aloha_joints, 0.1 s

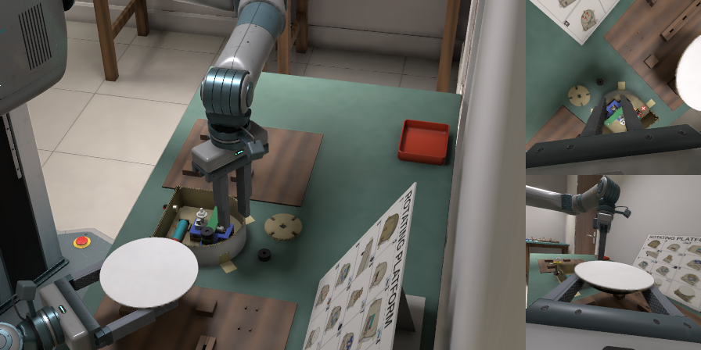R joints 56 59 -75 90 -1 43 -112, 657 -204 97, 31 95 0, 95 -31 0, 114. L joints 95 12 -93 79 -85 88 -126, 665 1 96, 0 -1 -100, -22 -97 0, 33. Torso joints 616. Base. Camera 1410 -852 1093, -48 61 -63, 79 61 -2
[1.658, 0.217, -1.628, 1.380, -1.486, 1.540, -2.208, 0.26, 0.979, 1.027, -1.315, 1.573, -0.018, 0.749, -1.956, 0.89, 0.616, 0.000, 0.000, 0.000]

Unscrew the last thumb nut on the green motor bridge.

[1.660, 0.207, -1.606, 1.470, -1.487, 1.559, -2.612, 0.26, 0.979, 1.026, -1.315, 1.571, -0.017, 0.751, -1.955, 0.87, 0.616, 0.000, 0.000, 0.000]
